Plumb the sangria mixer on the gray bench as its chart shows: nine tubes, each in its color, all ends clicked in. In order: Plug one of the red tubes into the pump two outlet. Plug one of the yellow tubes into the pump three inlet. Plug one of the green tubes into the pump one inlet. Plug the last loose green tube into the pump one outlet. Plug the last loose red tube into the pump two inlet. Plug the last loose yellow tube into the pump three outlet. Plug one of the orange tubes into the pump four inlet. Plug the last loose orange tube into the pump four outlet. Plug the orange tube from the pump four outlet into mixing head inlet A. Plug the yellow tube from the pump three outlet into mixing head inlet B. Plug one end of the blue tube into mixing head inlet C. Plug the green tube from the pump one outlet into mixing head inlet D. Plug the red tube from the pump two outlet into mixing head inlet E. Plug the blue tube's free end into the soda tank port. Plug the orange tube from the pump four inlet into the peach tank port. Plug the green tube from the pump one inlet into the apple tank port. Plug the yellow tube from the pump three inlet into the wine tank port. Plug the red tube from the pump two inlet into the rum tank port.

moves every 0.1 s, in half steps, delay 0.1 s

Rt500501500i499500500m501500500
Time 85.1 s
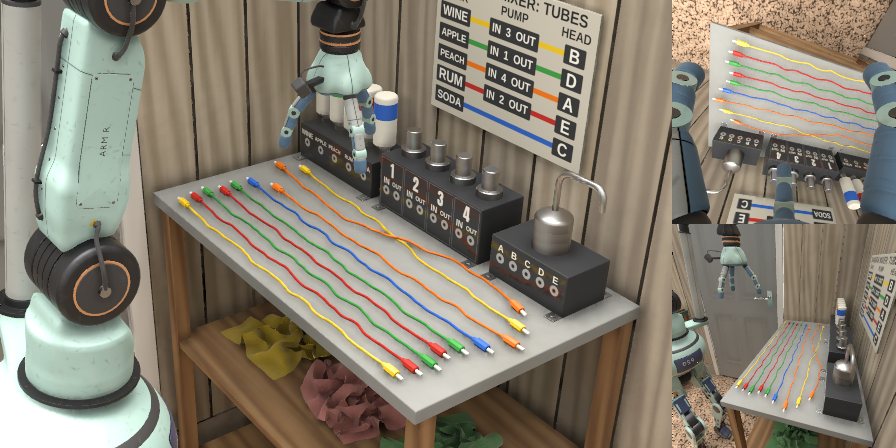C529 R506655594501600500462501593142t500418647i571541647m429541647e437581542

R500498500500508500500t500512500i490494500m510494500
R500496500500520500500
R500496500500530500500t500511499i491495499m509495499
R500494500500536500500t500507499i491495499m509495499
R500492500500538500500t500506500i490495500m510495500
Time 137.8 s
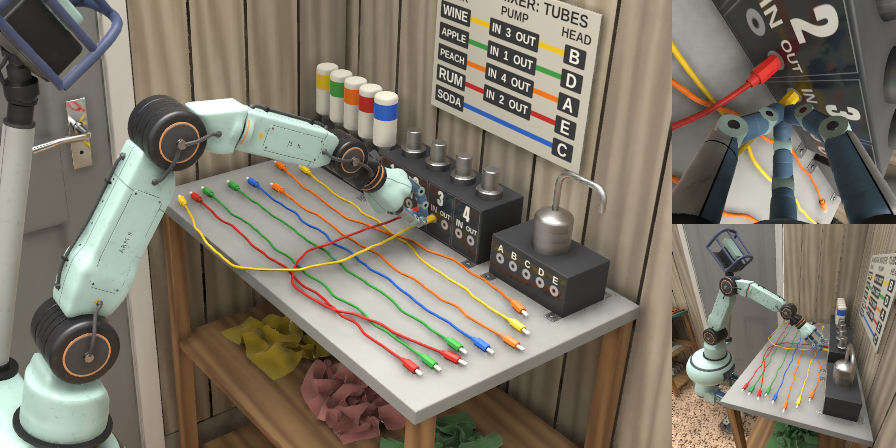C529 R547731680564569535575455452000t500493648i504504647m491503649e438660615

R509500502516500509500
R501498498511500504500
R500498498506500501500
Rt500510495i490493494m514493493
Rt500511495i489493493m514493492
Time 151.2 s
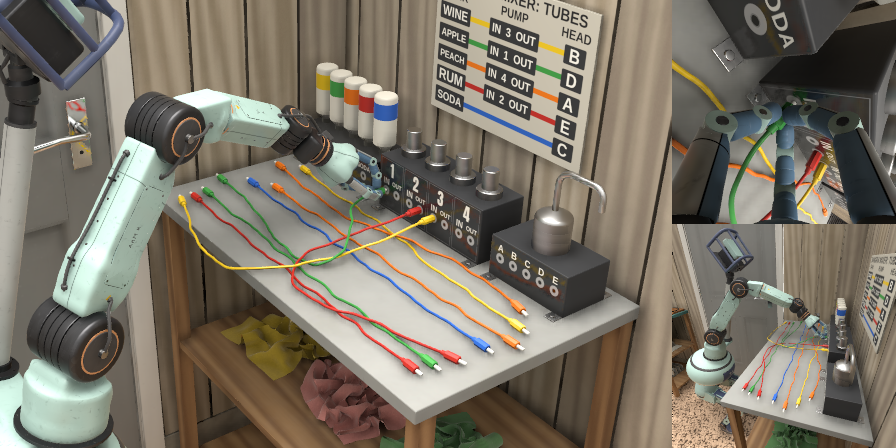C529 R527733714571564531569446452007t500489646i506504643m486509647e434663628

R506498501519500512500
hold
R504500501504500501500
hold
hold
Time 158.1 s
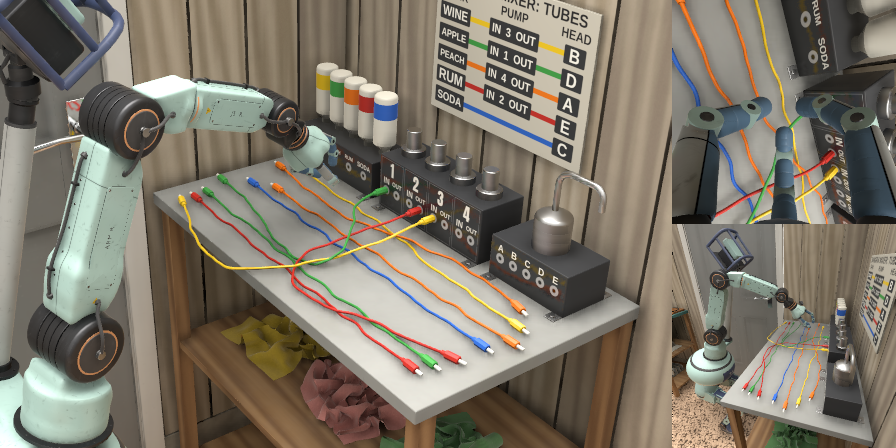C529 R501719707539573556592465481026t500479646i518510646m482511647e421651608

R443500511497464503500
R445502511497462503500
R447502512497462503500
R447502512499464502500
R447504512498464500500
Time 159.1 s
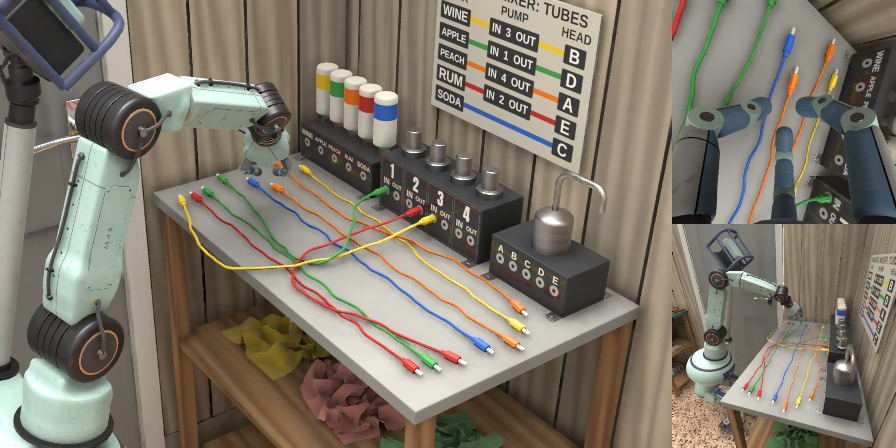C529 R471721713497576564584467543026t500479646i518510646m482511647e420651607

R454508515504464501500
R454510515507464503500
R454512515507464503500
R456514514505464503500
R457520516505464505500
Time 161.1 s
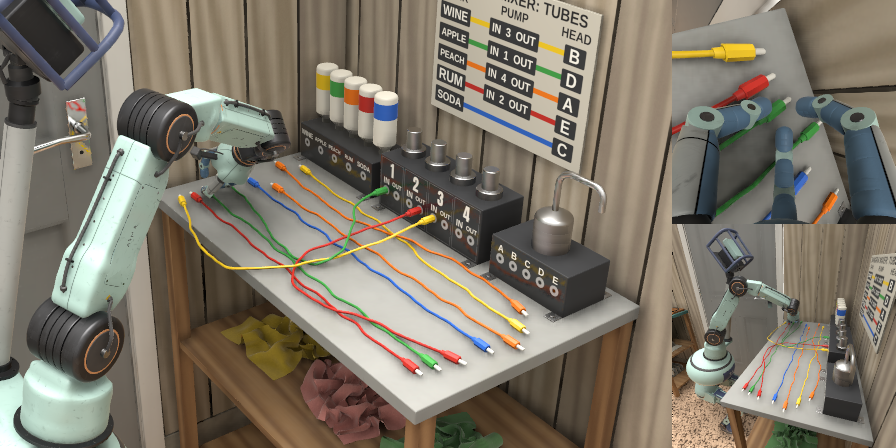C529 R440738729447568551535463586026t500479646i518510646m482511647e431662627

R498518500
R500514500
R500510500
hold
Rt500499501
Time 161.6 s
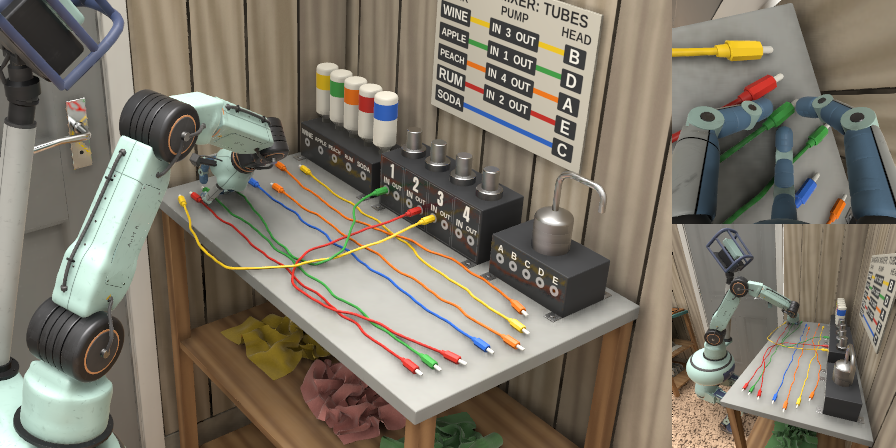C529 R439742729447568551535463586026t500480646i518510646m482511647e432663629

hold
Rt500503501i495498500m504497500
R502506501i492495500
R502508501t500504501i496498500m504497500
R500508502t500504501i496497500m504497500
R500508502t500499500i499499499m501499499
R500508502t500501499i495497498m505496497
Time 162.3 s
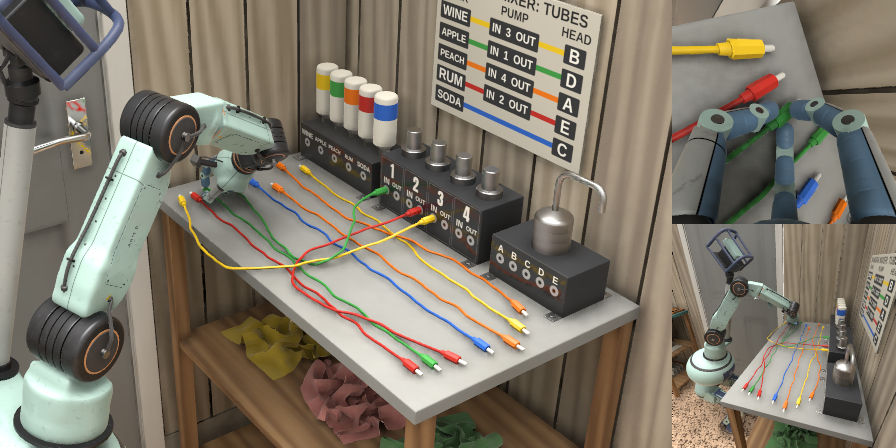C529 R440742728447568551535463586014t500486646i513507646m486510647e432663629

R500510502t500504497i492495495m509493494
Rt500505498i491495495m510492494
hold
Rt500505498i494497497m509491495
R500504502
R500496502m508491495
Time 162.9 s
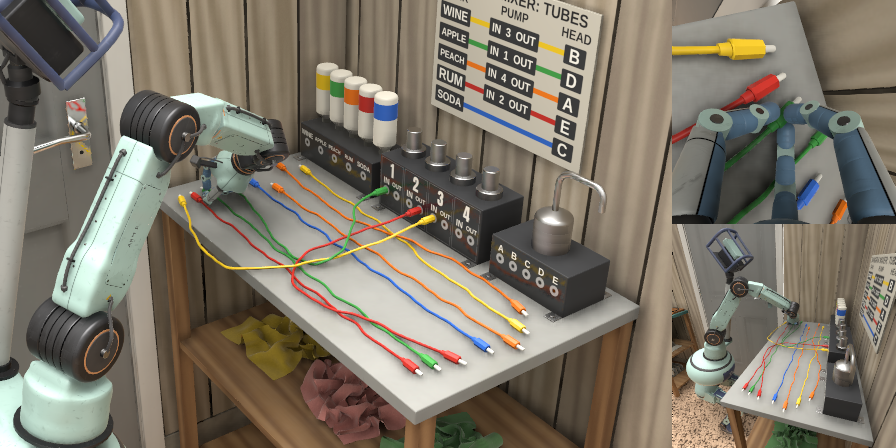C529 R439743728447568551535463586008t500487645i508504644m488509646e432663629

R500484502
R500472500t500504498i497499499m506492496
R500464500t500503499i501501501m505493497
R500468500
R500478500
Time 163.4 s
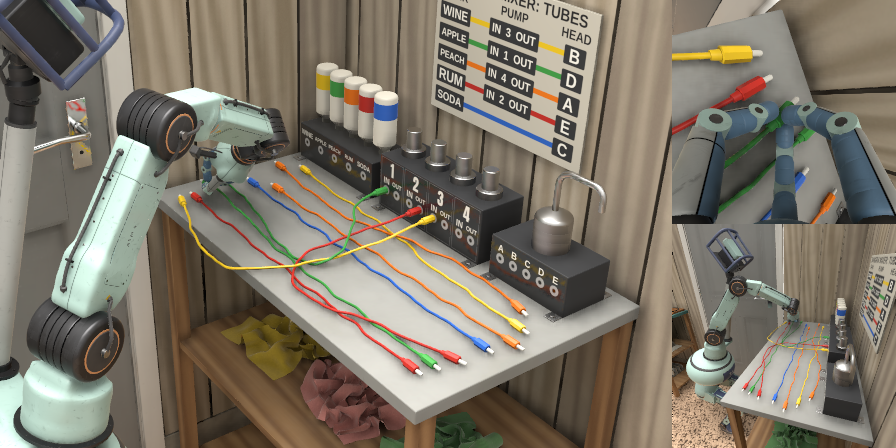C529 R440737729447568551535463586008t500486645i506503643m487508646e431662627

R500488500t500505498
Rt500503499i503502501m502495498
hold
Ri501500500
hold
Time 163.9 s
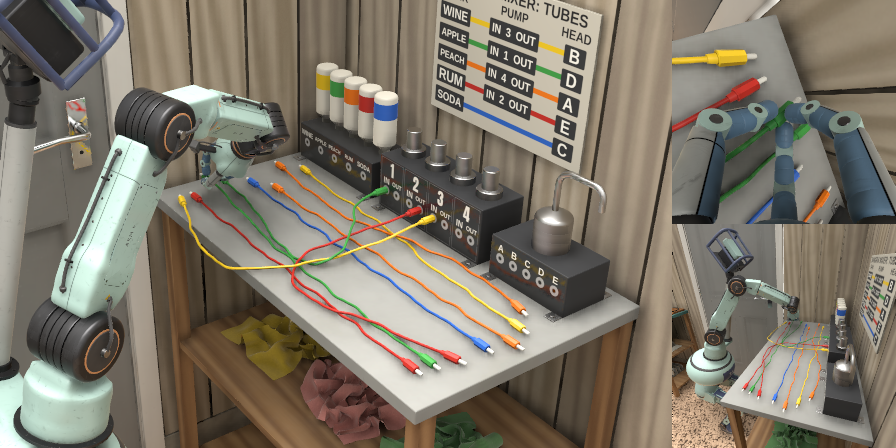C529 R440734729447568551535463586010t500485646i508505644m487508646e431661627

R500498500
R503484495498508500500
R508466490498516500500
R512450483500524500500
R518444479500528500500
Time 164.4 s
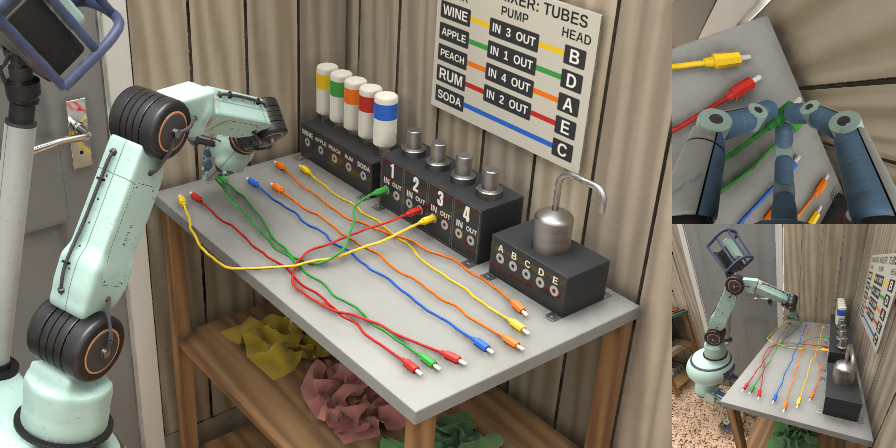C529 R441729727452568555542464583010t500485646i508504644m487508646e429659624

R526440478500532500500
R531440476500536500500
R537444475500538500500t500504498i499500500
R541450474498536500500
R546458475498536499500m502496498
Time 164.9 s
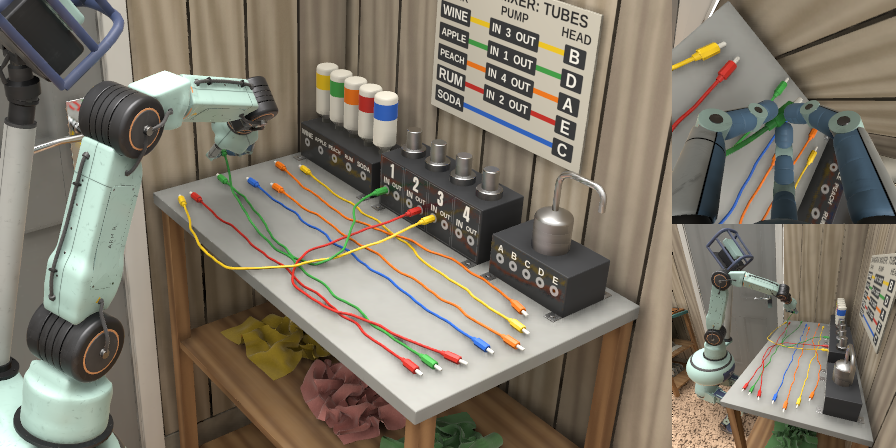C529 R450714721471568567567464565010t500485646i508504644m487508646e421652609

R552462476500538498500
R556472475500538500500t500503499
R560480474498536500500
R567488472498536500500
R571494471500538498500m504495498
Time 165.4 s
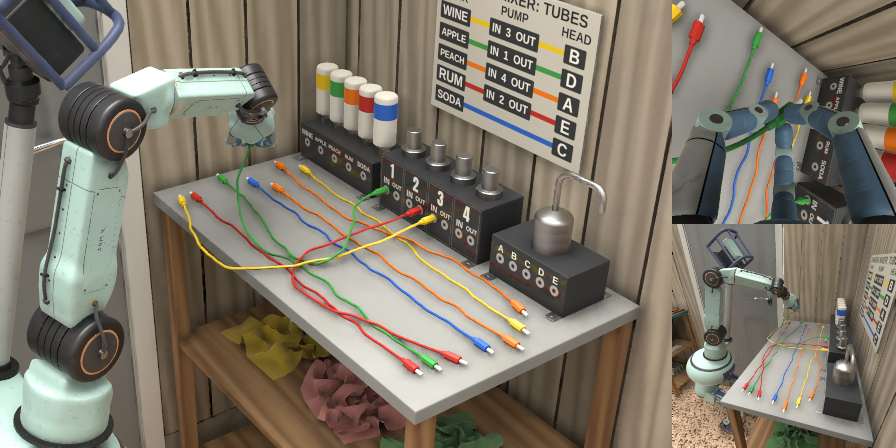C529 R464706715493569572584464542010t500485646i507504644m486508646e416649601

R573504471500538498500t500503498
R573512471500536500500t500504498i499499499m505495497
R579522469498538500500t500505498i498499499m506494497
R583528468498538499500t500506497i497498498m507493496
R583534470500538498500i496498498
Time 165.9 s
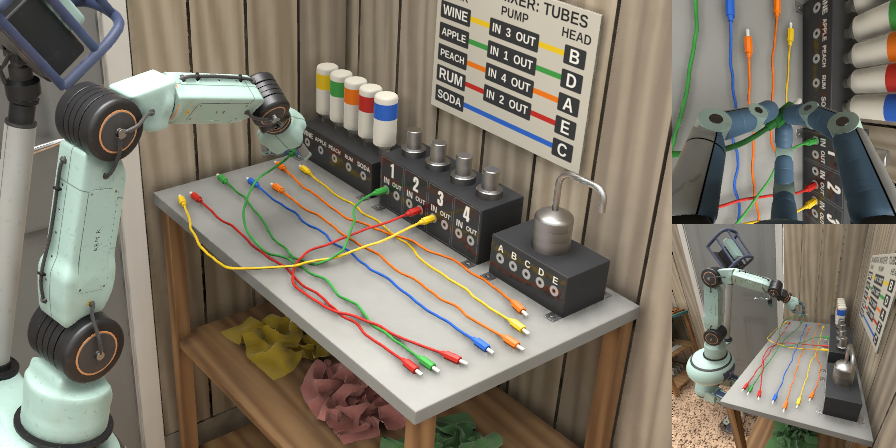C529 R487708706521569569593464507009t500485646i506504643m487508646e414649600

R586540472500538498500t500507497i496498498m508492495
R587548478498538500500t500507497
R587554484498536500500i498499499
R588560492500534498500m509492495
R584560501500532498500
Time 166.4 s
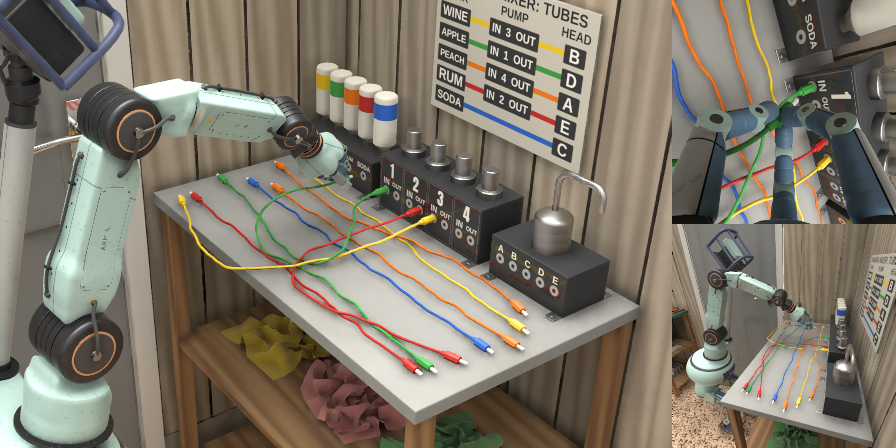C529 R509719699541570559591465479007t500486646i504503642m487508646e421651606

R570554510500528498500
R555542516500520498500
R536530514500514500500
R523520511500508500500
R510508508500504498500t500506497i501500500m506493495
